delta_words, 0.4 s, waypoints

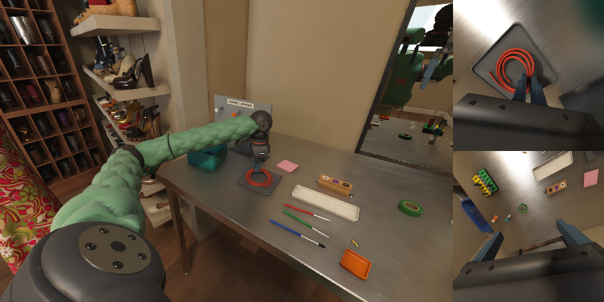R 570 101 493, 0 100 0, -67 0 74, 110. L 127 470 681, 1 100 0, -8 0 100, 10. Camera 514, 0 49 87, 100 0 0

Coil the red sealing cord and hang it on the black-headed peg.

R right 0 tipaway 0 L left 7 up 120 near 26 tipaway 4 cw 18 tipright 1 close 10
